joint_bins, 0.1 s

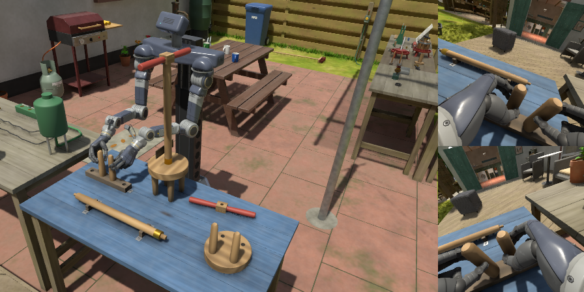R joints -13 23 1 76 0 -39 63, 655 -47 845, 42 64 -64, 84 -55 0, 26, tips 15 25 124, 24 65 125, 7 66 125, -10 40 63, -21 39 57. L joints -12 24 -4 75 -5 -40 71, 654 35 844, 44 -63 -64, -82 -57 0, 26, tips 15 -25 124, 24 -66 125, 6 -65 125, -9 -40 63, -21 -39 57. Torso joints 564. Base. Camera 1666 1138 1827, -77 -38 -51, -48 88 7

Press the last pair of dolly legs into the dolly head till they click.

128 128 128 128 128 128 128 29 128 128 128 128 128 128 127 127 127 128 128 128 128 129 127 128 128 128 128 128 128 128 29 128 128 128 128 128 128 128 128 128 128 128 128 128 128 127 128 128 128 128
